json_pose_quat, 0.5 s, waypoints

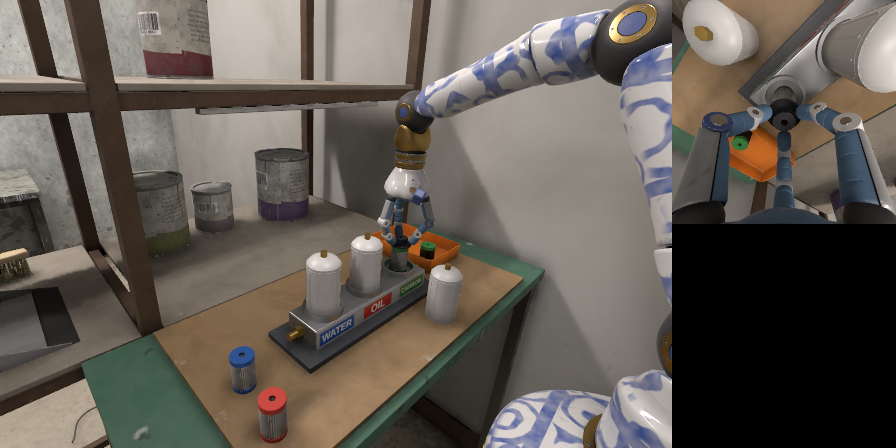R 526 -152 150, 0 1 -100, 96 28 0, 33, tips 0 -24 146, 21 12 146, -21 12 146. Base. Camera 151 445 460, 64 -67 -38, -72 -70 3
{"arm": {"position": [0.526, -0.152, 0.150], "rotation": [0.003, -0.600, -0.800, -0.003], "gripper": 0.033, "thumb": [0.000, -0.024, 0.146], "index": [0.021, 0.012, 0.146], "middle": [-0.021, 0.012, 0.146]}, "base": [0.000, 0.000, 0.000]}

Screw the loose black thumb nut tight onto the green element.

{"arm": {"position": [0.526, -0.151, 0.150], "rotation": [0.002, -0.092, -0.996, -0.003], "index": [0.022, 0.012, 0.146]}}
